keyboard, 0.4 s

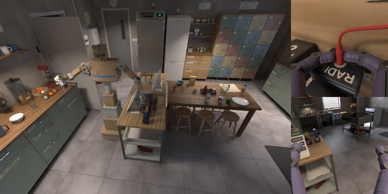R -984 884 1473, 84 7 -54, -54 13 -83, 126, tips 0 -74 146, 0 74 147. L -54 1292 1417, 4 89 -45, 12 44 89, 12, tips 0 15 129, 0 -14 130. Base. Camera 1324, -1 58 82, 100 2 0

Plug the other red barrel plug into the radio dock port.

L> a6 r12 w6 thumb 0 1 0 index 0 -1 0
